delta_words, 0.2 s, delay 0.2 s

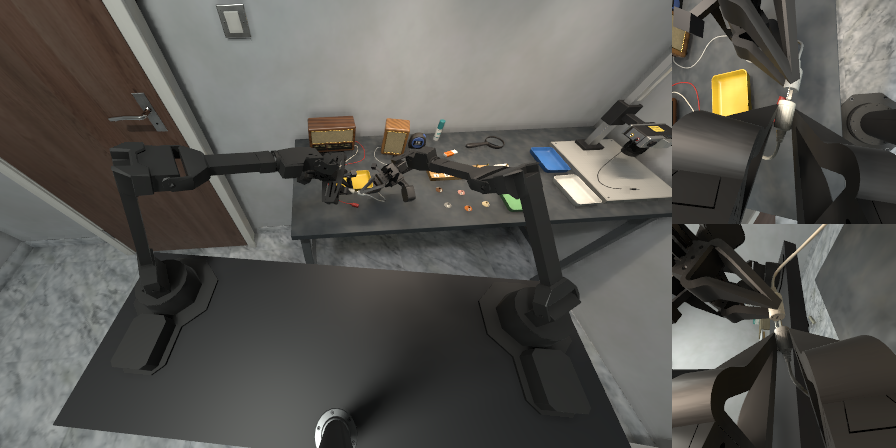R 87 565 525, -82 22 -54, -8 88 47, 13. L 42 555 524, 48 84 28, -18 40 -90, 14. Camera 696, 0 82 58, 100 0 0

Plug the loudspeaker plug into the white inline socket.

R left 1 up 1 away 1 cw 1 close 10 L right 0 close 10
